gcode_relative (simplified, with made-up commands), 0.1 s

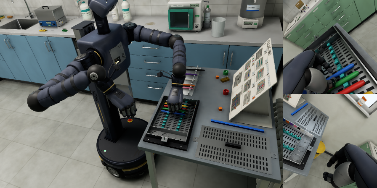R 460 -401 1083, 0 0 -100, 100 1 0, 5, tips 15 32 124, 15 62 125, 6 43 74, -10 40 66, -22 39 59. L 540 -145 910, 1 -2 -100, -17 98 -3, 5, tips 15 -33 123, 15 -62 125, 6 -44 70, -10 -41 64, -21 -38 58. Base. Camera 913 -904 1707, -47 63 -61, 85 51 -13

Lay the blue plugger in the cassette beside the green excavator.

T1 G91 G1 X0.0 Y0.0 Z0.0 A0.0 B0.0 C0.0 S5.3
T2 G91 G1 X-0.5 Y0.7 Z1.7 A0.0 B0.0 C0.0 S11.1
T2 M100 (thumb) 0.1 1.2 0.8
T2 M100 (middle) 0.1 0.1 1.5
T2 M100 (ring) 0.1 -0.2 1.8
